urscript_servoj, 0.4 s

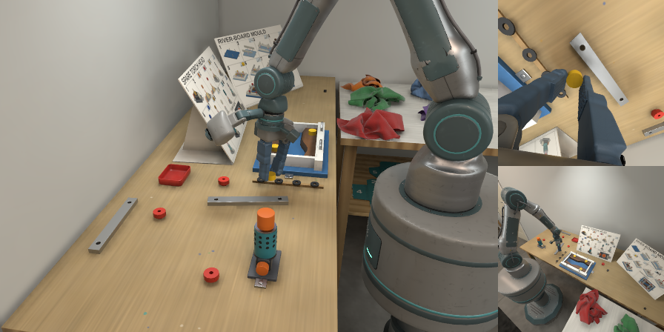R joints 17 24 129 11 25 21, 435 -105 62, 6 6 -100, 75 66 9, 24. Torso joints 165. Base. Camera 355 831 598, 12 -87 -48, -99 -13 0
servoj([0.3013, 0.4145, 2.2556, 0.1906, 0.4326, 0.3727])
rq_move(186)
set_torso([0.165])
set_base([0.000, 0.000, 0.0000])

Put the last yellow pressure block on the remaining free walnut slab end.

servoj([0.5598, 0.3895, 2.2587, 0.1635, 0.5078, -0.2449])
rq_move(254)
set_base([0.000, 0.000, 0.0001])
